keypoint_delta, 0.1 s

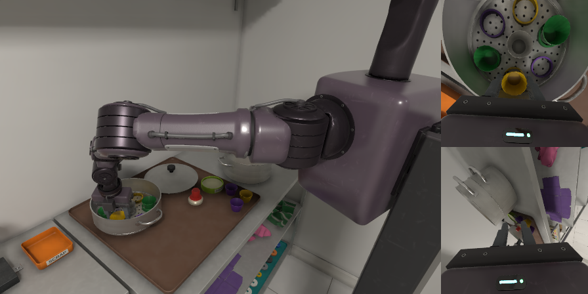R 407 524 931, -83 53 20, 29 70 -66, 28. L -307 620 669, 1 98 17, 100 -1 -2, 51. Base. Camera 676, 3 45 89, 100 -6 0

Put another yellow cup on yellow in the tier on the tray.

R500500500 L500502501494500499505500499 B500500500
